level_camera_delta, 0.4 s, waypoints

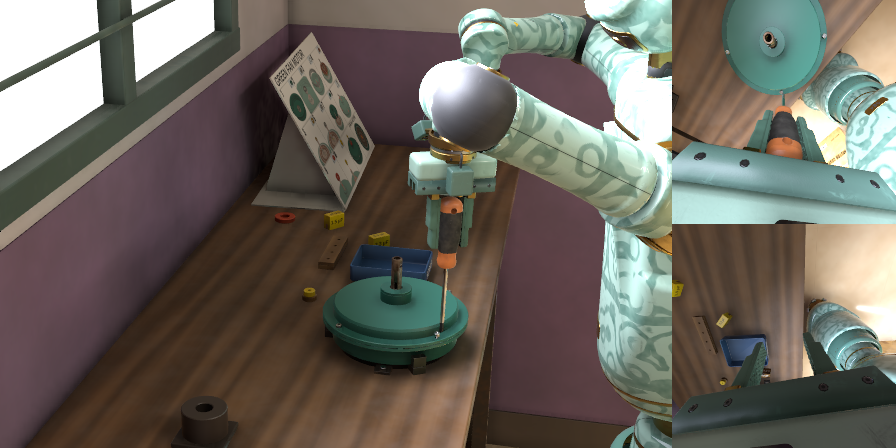R 251 610 1857, 0 100 0, 100 0 -4, 52. L 163 595 1441, -1 100 -1, 98 2 21, 31. Base. Camera 801, 0 37 93, 100 -1 0

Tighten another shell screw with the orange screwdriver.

R500500500 L496500501502388502491 B500500500
